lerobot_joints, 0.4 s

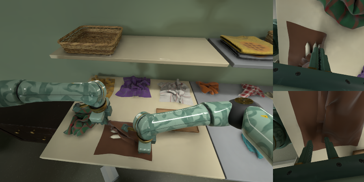R joints 74 14 -105 111 92 -96 40, 308 -9 858, 0 0 -100, 100 1 0, 32. L joints 83 47 -98 121 102 -95 14, 380 185 924, 1 -1 -100, 100 0 1, 3. Torso joints 368. Base. Head 6 46. Camera 136 8 1406, 69 7 -72, 10 -100 0
{"right_j1.pos": 74.3, "right_j2.pos": 14.0, "right_j3.pos": -104.6, "right_j4.pos": 111.0, "right_j5.pos": 92.5, "right_j6.pos": -96.1, "right_j7.pos": 40.3, "right_grip.pos": 29, "left_j1.pos": 82.6, "left_j2.pos": 47.5, "left_j3.pos": -97.9, "left_j4.pos": 120.7, "left_j5.pos": 101.6, "left_j6.pos": -94.9, "left_j7.pos": 14.1, "left_grip.pos": 3, "t1.pos": 368.2, "forward.pos": 0.0, "left.pos": 0.0, "turn_left.pos": 0.0, "pan.pos": 5.6, "tilt.pos": 45.8}

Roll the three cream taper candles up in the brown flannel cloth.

{"right_j1.pos": 71.5, "right_j2.pos": 13.4, "right_j3.pos": -105.6, "right_j4.pos": 108.5, "right_j5.pos": 89.0, "right_j6.pos": -94.4, "right_j7.pos": 38.9, "right_grip.pos": 29, "left_j1.pos": 82.6, "left_j2.pos": 47.5, "left_j3.pos": -97.9, "left_j4.pos": 120.7, "left_j5.pos": 101.6, "left_j6.pos": -94.9, "left_j7.pos": 14.1, "left_grip.pos": 6, "t1.pos": 368.2, "forward.pos": 0.0, "left.pos": 0.0, "turn_left.pos": 0.0, "pan.pos": 5.6, "tilt.pos": 45.9}
